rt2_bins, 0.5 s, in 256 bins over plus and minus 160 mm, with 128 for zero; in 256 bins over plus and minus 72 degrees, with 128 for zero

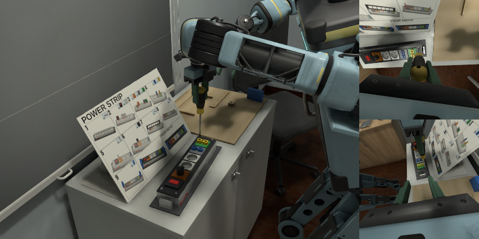R 359 -271 249, 21 76 -62, 96 -27 0, 46. L 432 -117 216, 1 -1 -100, -55 -84 0, 33. Base. Camera 270 922 753, 19 -84 -51, -98 -21 -2

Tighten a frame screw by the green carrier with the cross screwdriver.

0 128 128 128 128 128 128 149 128 127 128 128 128 24 255 128 128 128
